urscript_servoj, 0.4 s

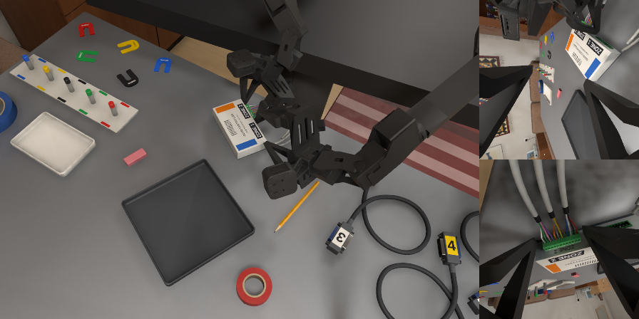R joints 66 46 80 -30 63 125, 335 -64 19, 37 -25 -89, 66 75 6, 59. L joints 33 54 63 72 72 -28, 445 5 119, -36 -84 -40, 26 32 -91, 66. Camera 857 100 689, -50 -17 -85, -38 92 4
servoj([1.1601, 0.7991, 1.3968, -0.5194, 1.0995, 2.1755]) # right
rq_move(27) # right
servoj([0.5693, 0.9446, 1.0975, 1.2582, 1.2537, -0.4969]) # left
rq_move(0) # left

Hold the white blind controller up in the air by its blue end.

servoj([1.1600, 0.7992, 1.3993, -0.5229, 1.0962, 2.1717]) # right
rq_move(131) # right
